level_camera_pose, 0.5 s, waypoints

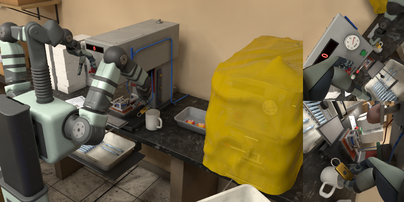R -23 770 1464, 40 88 24, -50 0 87, 15, tips 13 20 104, 13 58 105, 6 38 53, -8 36 47. L -299 542 1394, 0 100 0, -60 0 -80, 81, tips 13 10 103, 18 -89 104, 3 -89 105, -11 -90 102. Camera 1028, 0 45 89, 100 0 0
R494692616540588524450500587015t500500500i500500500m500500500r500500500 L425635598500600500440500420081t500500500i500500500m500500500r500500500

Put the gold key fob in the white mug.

R507688630557579523463499593000t501512497i501489497m500500501
